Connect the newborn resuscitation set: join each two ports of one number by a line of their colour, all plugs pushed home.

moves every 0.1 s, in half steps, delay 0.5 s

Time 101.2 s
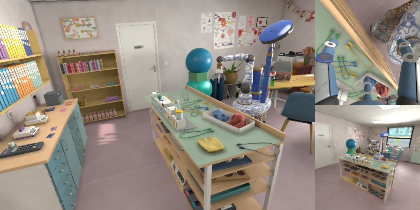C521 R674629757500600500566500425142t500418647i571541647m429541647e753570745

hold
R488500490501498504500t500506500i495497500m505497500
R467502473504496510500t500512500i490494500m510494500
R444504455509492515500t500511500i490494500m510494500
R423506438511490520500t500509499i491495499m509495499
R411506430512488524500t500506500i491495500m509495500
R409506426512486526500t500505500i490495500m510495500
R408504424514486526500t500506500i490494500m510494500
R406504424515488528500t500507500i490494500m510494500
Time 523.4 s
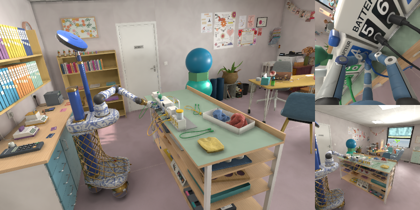C521 R482688719583550524453587484009t500488644i510506645m489508645e362624737

hold
hold
hold
Rt499521488m530480474
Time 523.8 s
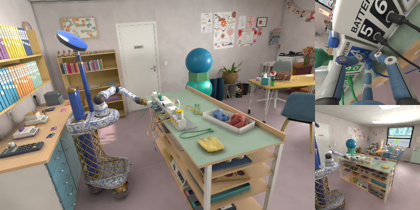C521 R482688719583550525452586486009t500488644i510506645m489508645e363623737

hold
hold
hold
hold
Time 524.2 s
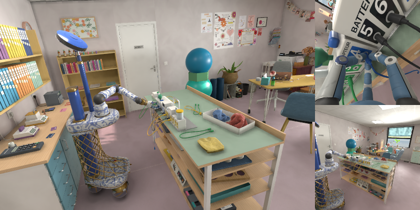C521 R482688719583550525452586486009t500488644i510506645m489508645e363623737

hold
hold
hold
hold
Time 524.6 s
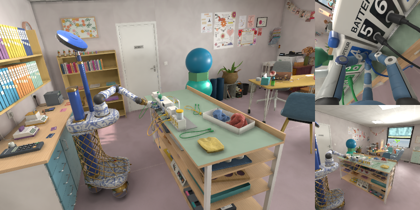C521 R482688719583550525452586486009t500488644i510506645m489508645e363623737

hold
hold
hold
hold
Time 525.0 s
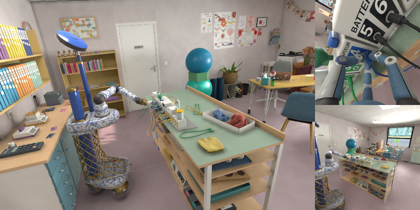C521 R482688719583550525452586486009t500488644i510506645m489508645e363623737

hold
hold
Rt499520488i470484475m530480473
hold
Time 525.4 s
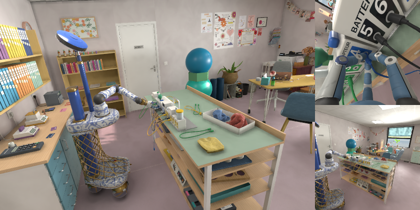C521 R482688719583550525452586486009t500488644i510506645m489508645e363623737

hold
hold
hold
hold
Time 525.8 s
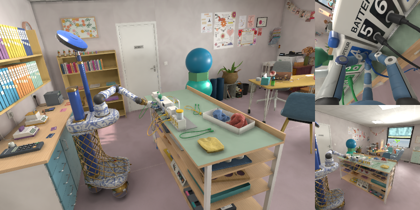C521 R482688719583550525452586486009t500488644i510506645m489508645e363623737

hold
hold
hold
hold
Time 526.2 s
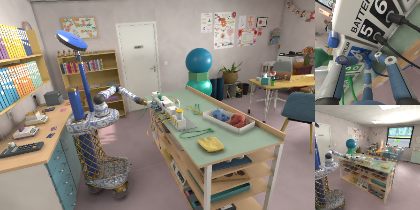C521 R482688719583550525452586486009t500488644i510506645m489508645e363623737

Rt499520489m530479473
hold
Rt499514493i477488484m523484483
R504502501t500504498i493496496m508495496
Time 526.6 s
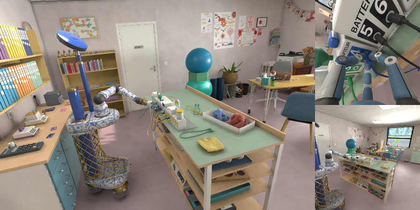C521 R482688719583550525452586486009t500488644i510506645m489508645e363623737

R500502498t500499500i501500500m500501500
R500502498m499501500
R500502498t500499500i501501500m499501500
R497500496t500499499m499501499
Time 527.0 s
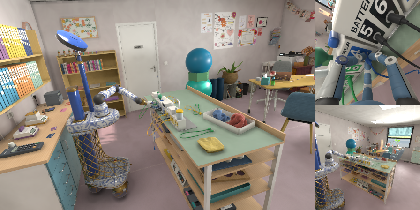C521 R482688719583550525452586486009t500488644i510506645m489507645e363623737

R493498495t500495500i505504500m496502500
R483492495t500493501i506504501m495503500
R474484492m496502500
R464476488t500492501i508504500m493503500
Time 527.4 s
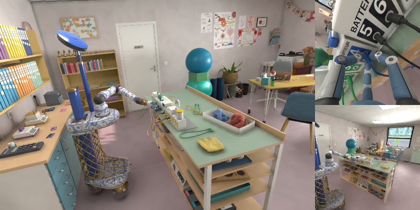C521 R481688719583550525452586486013t500486645i512507646m487508646e363623737

R452472490502500502500t500492500i509504500m492504500
R437472508509504505500t500494500
R427476534518508511500
R423486563527512518500i502501500
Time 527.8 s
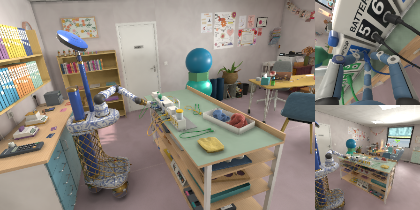C521 R480688718583551525451586486020t500482645i514509646m484510646e361622738

R427496585534514523500
R429500595536516524500t500499500
R429502595536518524500
R429508595535518527500
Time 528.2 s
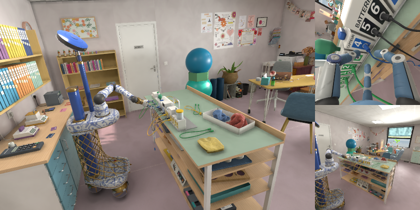C521 R471683716582551526451586487039t500472646i523513646m476514646e352616739

R429518595535516527500
R432530590533518527500
R436540590533518527500
R441550587533520527500
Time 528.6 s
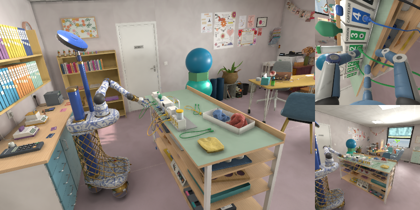C521 R452681734577556530438577514044t500470646i526515646m474515646e339599736

R443560582531520529500
R446568580529520530500
R450572577529520530500
R452576575529520530500
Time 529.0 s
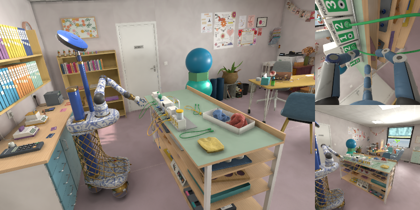C521 R437685755571561535430557542044t500470646i526515646m474515646e332590732

R453578571527522530500
R455582568527522530500
R456584568527522530500
R456586568526522532500
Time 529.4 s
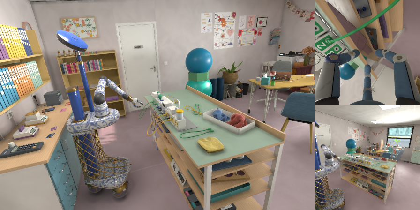C521 R424698774564566539430530564044t500470646i526515646m474515646e331595734

R458588564526522532500
R460594555526524532500
R464598542524524533500
R476604514522524533500
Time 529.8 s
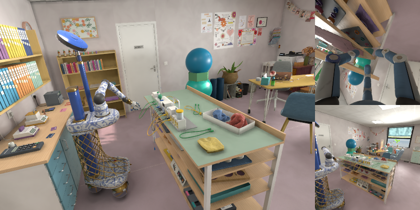C521 R413715790556571543439500580044t500470646i526515646m474515646e334606738

R489606482522526535500
R509592444522526535500
R524574415520526535500
R530558400518526536500
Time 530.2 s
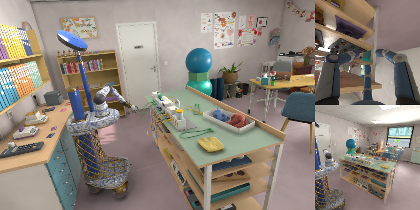C521 R404735805548574547460471587044t500470646i526515646m474515646e339623741

R533548395516524534500
R533542395516522534500
R531538404513522532500
R524530425510518525500
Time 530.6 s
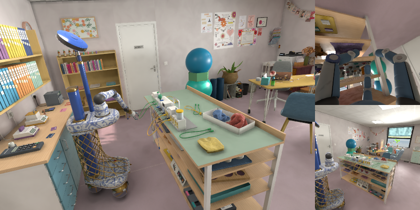C521 R401757802539577550488450586044t500470646i526515646m474515646e353637739

R516520449509510517500
R508510474
R503502491
R500498498500500500500
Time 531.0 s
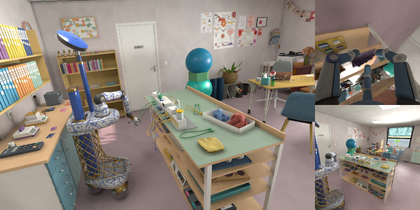C521 R406767781530579554519440578044t500470646i526515646m474515646e382639728

hold
hold
R500502500
R500512500e502512498
